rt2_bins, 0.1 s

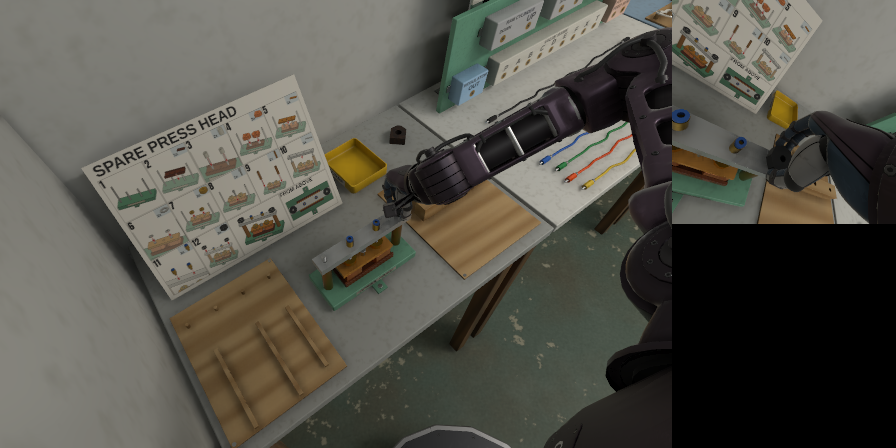R 377 -391 136, -1 0 -100, 72 -69 0, 30, tips 13 18 104, 20 59 105, 5 61 105, -8 35 47, -18 35 42. Base. Camera 245 63 741, 30 -50 -81, -90 -44 -6

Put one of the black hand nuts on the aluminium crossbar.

0 128 128 128 128 128 128 134 128 125 128 128 131 128 128 131 128 128 128 128 128 128 129 128 128 128
